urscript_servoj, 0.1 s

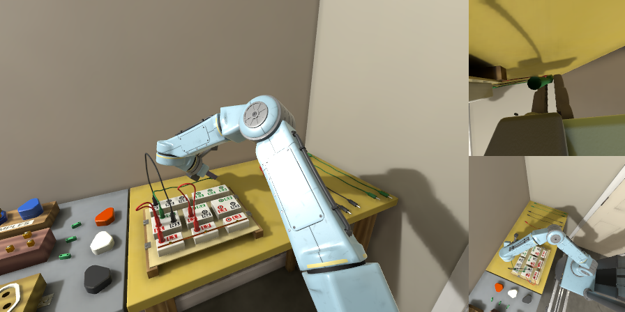R joints 12 51 47 83 -113 107 -87, 666 13 42, 19 -69 -70, 96 27 0, 10. Torso joints 348. Camera 0 198 426, 84 -35 -41, -39 -92 -4
servoj([0.2091, 0.8878, 0.8225, 1.4534, -1.9770, 1.8758, -1.5213])
rq_move(218)
set_torso([0.348])

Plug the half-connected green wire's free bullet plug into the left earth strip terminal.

servoj([0.2251, 0.8879, 0.8525, 1.3476, -1.8645, 1.9314, -1.5674])
rq_move(254)
